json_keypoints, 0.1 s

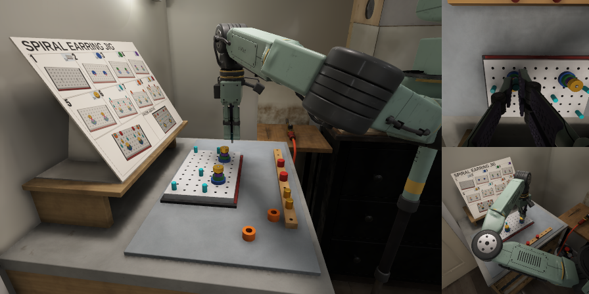R 666 -62 121, -1 0 -100, -1 100 0, 9. Base. Camera 601 588 345, 14 -91 -38, -99 -14 -1
{"arm": {"points": [667.5, -61.6, 241.0, 666.1, -76.1, 121.0, 665.9, -47.5, 121.0]}, "base": [0.0, 0.0, 0.000]}

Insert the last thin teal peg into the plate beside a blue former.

{"arm": {"points": [716.1, -46.8, 232.0, 716.0, -56.5, 112.0, 715.9, -36.5, 112.0]}, "base": [-0.1, 0.2, 0.000]}
